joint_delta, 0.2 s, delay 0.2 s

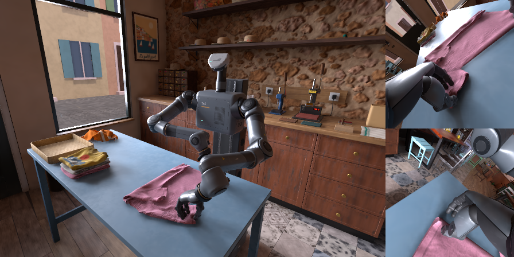R joints 60 26 -79 115 57 -53 7, 354 177 18, 1 0 -100, -5 100 0, 33, tips 17 22 124, 26 71 125, 6 72 124, -15 72 121. L joints 44 38 -22 67 83 -89 -71, 635 240 17, 1 0 -100, -3 100 0, 26, tips 17 -27 123, 26 -69 124, 6 -69 124, -14 -64 121. Torso joints 597. Base. Camera 1138 623 562, -76 -58 -30, -61 79 2

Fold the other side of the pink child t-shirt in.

R496506499503499503497489t500506499i500496500m500494500r501492500 L500498498501498501503474t503472490i499517495m500510497r500501500 B500500500
